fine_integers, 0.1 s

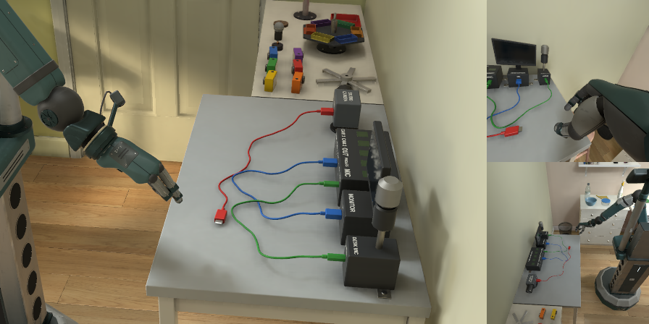R 156 548 130, -29 45 -85, 69 71 14, 18, tips 15 24 124, 15 70 125, 7 43 74. Base. Camera 1091 732 796, -84 -5 -53, -8 100 3
15641,54813,13017,-9558,-24718,-4511,1821,1534,2361,12418,1502,7031,12530,652,4335,7374,0,0,0

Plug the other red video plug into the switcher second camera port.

15625,54850,12993,-9580,-24723,-4514,1818,1547,2344,12420,1486,7018,12529,648,4347,7399,5222,261,1084
